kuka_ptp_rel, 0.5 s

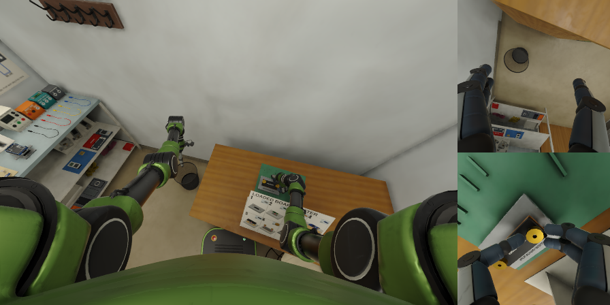R joints 23 1 65 44 -50 100, 459 -317 43, 0 0 -100, -84 -54 0, 27, tips 0 -22 128, 12 23 131, -12 22 131. L joints 8 39 37 -6 -116 -9, 596 305 204, 0 0 -100, -100 0 0, 126, tips 0 75 145, 12 -74 147, -12 -74 147. Torso joints 822. Base. Camera 103 2 1062, 52 2 -86, 3 -100 0

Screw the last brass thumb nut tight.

R: PTP_REL {A1 0.80, A2 0.81, A3 0.36, A4 0.19, A5 -6.58, A6 -6.27}
R: GRIP(29.8)
L: PTP_REL {A1 0.00, A2 0.05, A3 -0.10, A4 0.00, A5 0.05, A6 0.01}
